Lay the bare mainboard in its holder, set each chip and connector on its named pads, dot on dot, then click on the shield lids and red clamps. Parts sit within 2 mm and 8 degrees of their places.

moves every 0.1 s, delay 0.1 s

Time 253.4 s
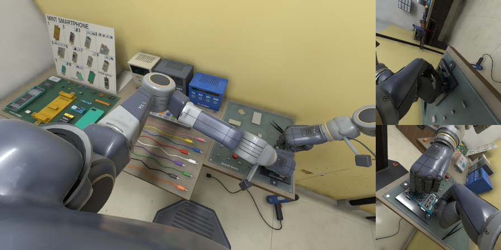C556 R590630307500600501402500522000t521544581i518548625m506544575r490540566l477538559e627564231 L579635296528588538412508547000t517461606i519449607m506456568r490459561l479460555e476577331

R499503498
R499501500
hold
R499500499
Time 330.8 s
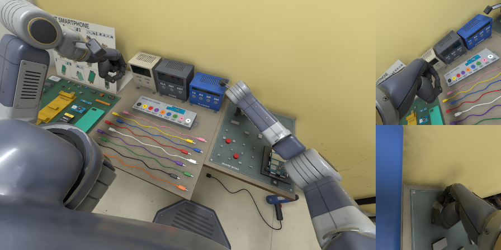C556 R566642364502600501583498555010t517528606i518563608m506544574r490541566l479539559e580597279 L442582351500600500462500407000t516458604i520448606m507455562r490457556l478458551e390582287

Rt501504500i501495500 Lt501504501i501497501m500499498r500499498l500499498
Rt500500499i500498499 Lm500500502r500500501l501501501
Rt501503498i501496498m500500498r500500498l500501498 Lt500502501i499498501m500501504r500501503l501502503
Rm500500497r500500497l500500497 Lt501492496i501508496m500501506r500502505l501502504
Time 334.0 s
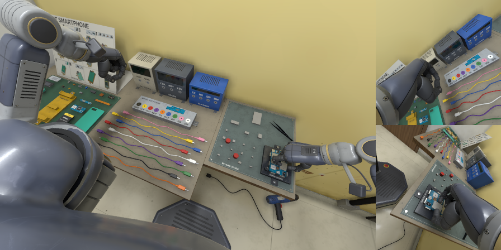C556 R587635296498600501408497540009t518529607i518562608m506545564r490542558l478542552e615598213 L442582351500600500462500407000t516458603i519448606m507456563r490457556l478458551e390582287

R499501500496493499500 Lt502501500i501500500r499499498
R499501500495493499500e508490515 Lt502504501i501497502
Lm500500502r500500501l501501502
R500500499 Lt500502501m500501504r500501503l501501503
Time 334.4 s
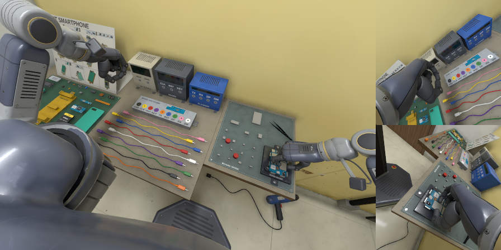C556 R587635296499600495406501533009t518529607i518562608m506545564r490542558l478542552e617595218 L442582351500600500462500407000t517461604i520446607m507455561r490456555l478458550e390582287

Lt501491495i501508494m500501506r500502505l501502504
R500500499500499500500 Lt503481488i503517487m500501504r500501503
Lt504478483i503520483m499500500r500500501l501500500
Rt499504497i500495498 Lt504482488i501515490m500500497r500499497l500499498
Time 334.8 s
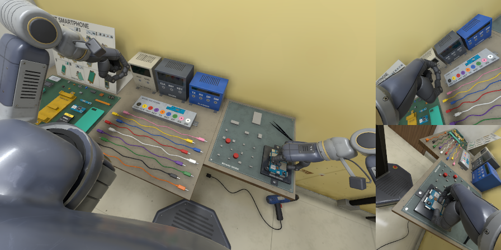C556 R587635296499600495405501532009t518529607i518562608m506545564r490542558l478542552e617595218 L442581351500600500462500407000t516458603i520449605m507456566r490458559l478460553e390582287

Rt500502499i500498499 Lt504487491i503512492
Rt500499500i501500500 Lt503491494i503508495m500500497l500499498
Rt500498500i500501500 Lt503496497i502504497m500499497r500499498l500499498
Rt500496501i500503500 Lt502501500i501499500r500499498
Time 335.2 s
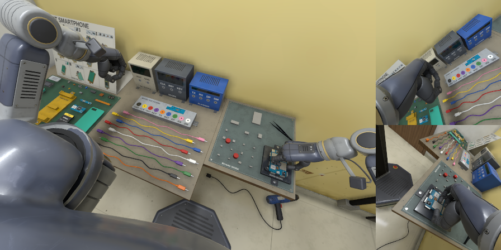C556 R587635296499600495405501532010t518529607i519562609m506545564r490542558l478542552e617595218 L442581351500600500462500407000t516458604i519449606m507456562r490457556l478458550e390582287

Rt500497500i499506500m500499502r500500502l500499502 Lt502504501i501496502l500499499
Ri499504499m500499505r500500503l500498504 Lm500500502r500500501l501501501
Rt499500499m500500506r500500504l500499503 Lt500502501m500501504r500501503l501501503
Rm500500506r500500504l500500503 Lt501491495i501509494m500501505r500502504l501502504
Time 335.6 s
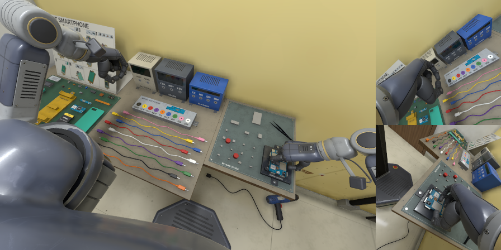C556 R587635296499600495405501532015t518526607i517567608m506544569r490542561l478540555e617595218 L442582351500600500462500407000t517462604i520445608m507455563r490457556l478458551e390582287

R500499499m500500505r500500502l500500503 Lt503481487i503518486
R500497499r500500502l500500502 Lt504477483i502520483m500499500r499500500l501500500
R500494499502500500500r500500502 Lt504482488i500514490m500500497r500499497l500499498
R500493499503500502500m500500501l501500501 Lt504486491i502512492m500500497
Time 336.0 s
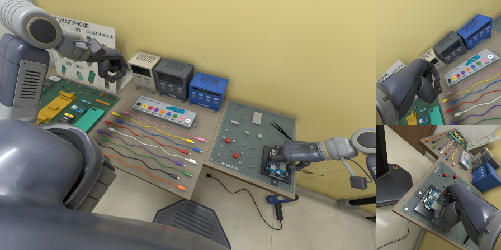C556 R587634296499600496405501532015t517526607i517567608m506544574r490542564l478540558e617595218 L442582351500600500462500407000t515458603i520449606m507455565r490458558l479459552e390582287

R500493499504500503500r500499501 Lt504491494i503508494m500500497l500499498
R500495499504500503500r500499501 Lt503496497i502504497m500499497r500499498l500499498
R500497499503500502500l500499501 Lt502500500i501500500r500499498
Rr500499501 Lt502503501i501497501m500499499l500499499
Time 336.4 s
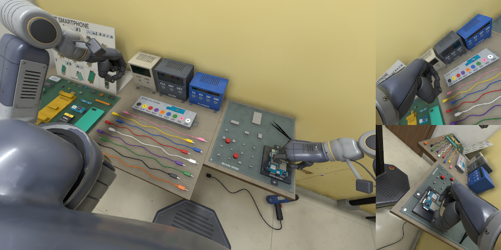C556 R587632296495600501405495532015t517526607i517567608m506543574r490541565l478540559e616596216 L442581351500600500462500407000t516458604i521448606m507455561r490457555l478458550e390582287

Lt501503501i499497502m500500502r500500501l501501502
Lm500501504r500501503l501502503
Rl501500500 Lt502491495i501508495m500501506r500502505l501502504
Rt501505500i501495500 Lt504481488i504517487m500501504r500501503
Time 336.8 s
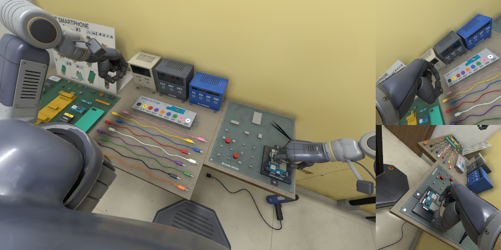C556 R587632296495600502405495532015t517526607i517567608m506543574r490540566l478539559e616596216 L442582351500600500462500407000t517459604i521447607m507456565r490458558l479459552e390582287

Lt504478484i503520483m500500501r499500500l500499500
Ri501495500 Lt503482488i501515489m500500497r499499497l500499498
Rt500502500i500495500 Lt504487491i503512491
Ri500495500 Lt503491494i503508494m500500497r500499498l500499498
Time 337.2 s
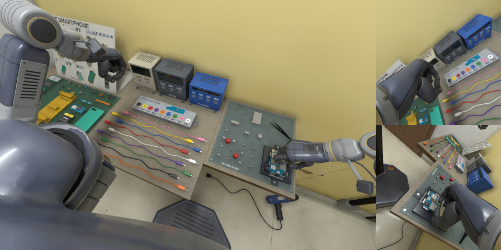C556 R587632296495600501405495532007t518531607i518561608m506543574r490540566l479539559e616596216 L442582351500600500462500407000t516457604i519448606m507456564r490458557l478459552e390582287

Rt500502500i500495500 Lt502496497i502504497m500500497r500499498l500499498
Rt500503500i501495500 Lt502501500i501500500r500499498
Rt500504500i501495500 Lt502504501i501497502m500499498r500499498
Rt500504500i501495500 Lt501504501m500499502r500500501l501501501
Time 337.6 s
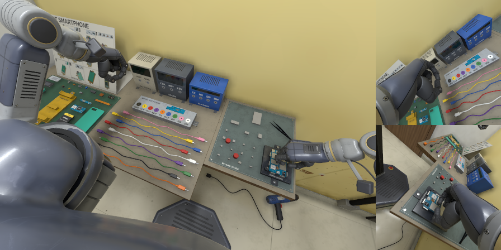C556 R587632296495600501405495532000t518534607i519555608m506543574r490540566l479539559e616596216 L442582351500600500462500407000t517459604i521447607m507455561r490457555l478458550e390582287

Rt500504499i500496499 Lm500500504r500501503l501501503
Lt501491495i501508494m500501506r500502505l501502504
Rt500503500i500498500 Lt503481487i503518486m500501503r500501503
R500502499t500503500 Lt504477483i503520483m499500500r500500501l501500500
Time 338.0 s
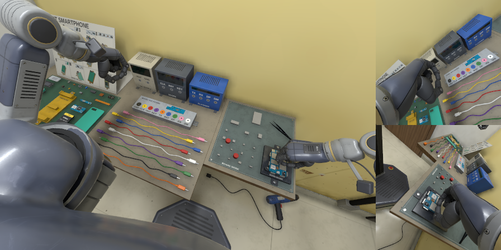C556 R587632296495600501405495532000t518538606i519552608m506543574r490540566l479539559e616596216 L442582351500600500462500407000t517458603i522449605m507456566r490458559l478460553e390582287

R500506499t500504500i500499500 Lt503482488i501515489m500500497r500499497l500499498
R500507499t500505499 Lt504487491i503512492
R500507499t501506496i502493496m500500499r500500499l500500499 Lt504491494i503508495m500500497l500499498
R499507499t500502498i501496498m500500497r500500497l501500497 Lt503496497i502504497m500499497r500499498l500499498
